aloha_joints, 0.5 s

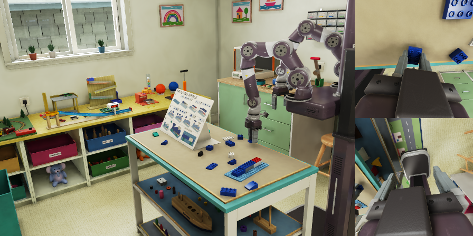R joints -30 25 25 111 0 19 30, 349 -21 165, 0 0 -100, 0 -100 0, 94. L joints 31 32 47 114 -2 -13 46, 252 301 50, 1 0 -100, 97 -25 1, 31. Torso joints 748. Base. Camera -952 1495 731, 82 -48 -31, -52 -85 -5
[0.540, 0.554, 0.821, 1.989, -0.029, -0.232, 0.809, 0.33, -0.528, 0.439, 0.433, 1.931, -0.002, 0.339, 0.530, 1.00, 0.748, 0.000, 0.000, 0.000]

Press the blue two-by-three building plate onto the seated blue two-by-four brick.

[1.047, 0.496, 0.762, 1.982, 0.015, -0.101, 0.399, 0.00, -0.529, 0.438, 0.433, 1.931, -0.003, 0.339, 0.532, 1.00, 0.748, 0.000, 0.000, 0.000]
